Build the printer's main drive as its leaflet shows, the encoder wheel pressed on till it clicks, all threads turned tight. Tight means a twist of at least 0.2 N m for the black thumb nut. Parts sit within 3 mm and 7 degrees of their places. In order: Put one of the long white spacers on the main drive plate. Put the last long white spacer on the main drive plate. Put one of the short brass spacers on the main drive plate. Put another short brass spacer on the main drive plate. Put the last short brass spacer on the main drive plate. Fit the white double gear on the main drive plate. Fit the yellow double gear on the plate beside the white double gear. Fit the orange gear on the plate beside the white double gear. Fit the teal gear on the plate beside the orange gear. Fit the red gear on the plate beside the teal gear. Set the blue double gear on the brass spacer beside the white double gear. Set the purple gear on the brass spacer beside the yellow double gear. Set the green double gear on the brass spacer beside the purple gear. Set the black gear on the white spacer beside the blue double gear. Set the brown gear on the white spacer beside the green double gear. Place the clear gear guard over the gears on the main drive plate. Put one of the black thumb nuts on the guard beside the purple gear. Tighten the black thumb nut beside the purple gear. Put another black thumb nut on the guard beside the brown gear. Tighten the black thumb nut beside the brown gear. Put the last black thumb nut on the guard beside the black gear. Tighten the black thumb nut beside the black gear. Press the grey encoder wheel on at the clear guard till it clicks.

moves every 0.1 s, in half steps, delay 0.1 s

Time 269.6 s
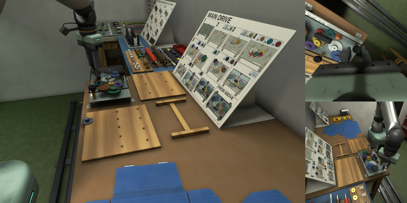C533 R439576435500600500425500566027e431496347

hold
hold
R502500499500526500500
R502502499500570500500
R502502499500600500500
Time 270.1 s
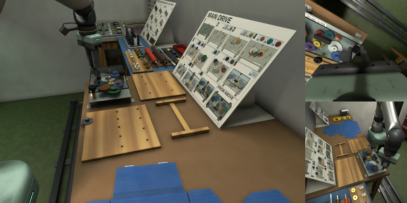C533 R439576435500600500426500568024e431496347

R502502499500608500500e471498505
R502502499498610501500
R502502499498610501500
R502502499497610499500
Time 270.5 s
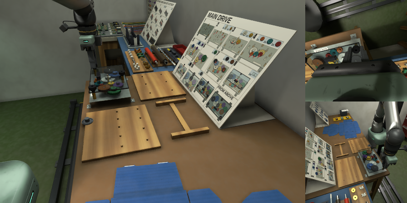C533 R439576435500600501502499600024e426495348

R502502499497610499500
R502502499498610501500e472500506
R502502499500608500500
R502502499497608499500
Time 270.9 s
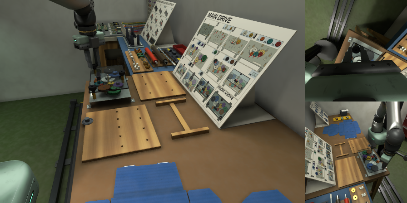C533 R439576435500600501576500565024e420495349

R502502499497608499500
R502502499498610501500
R502502499500610500500
R502502499500608500500e472508506
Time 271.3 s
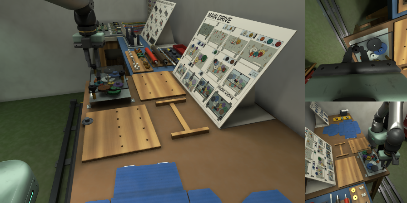C533 R439576435500600500599500487024e415496350

R502502499500610500500
R502502499498610501500
R502502499498608501500
R502502499500608500500
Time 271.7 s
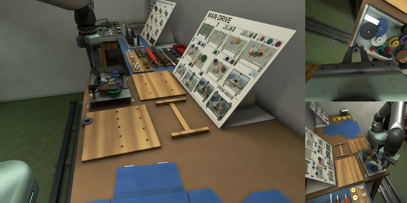C533 R439576435500600500557500418024e410498351

R502502499500610500500e471512509
R502502499500610500500
R502504499497610499500
R502504499497610499500
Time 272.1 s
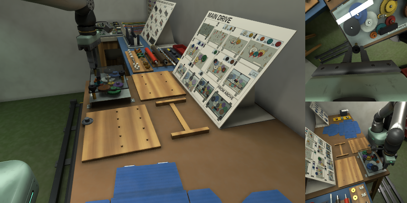C533 R439576435500600501487501401024e405500353

R502504499499608498500
R502504499500608500500
R502504499498610501500e476520509
R502504499498584501510
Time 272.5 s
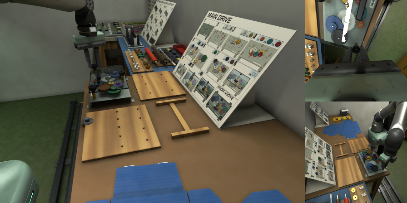C533 R439576435500600501412500452024e401503354

R502504499499540498507
hold
hold
R498500501500474500500
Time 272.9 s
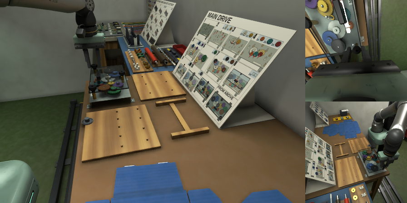C533 R440576435500600501401500489031e398505355

R498500501500430500500
R500498500500400500500
R502498499500392500500
R500500500500390500500
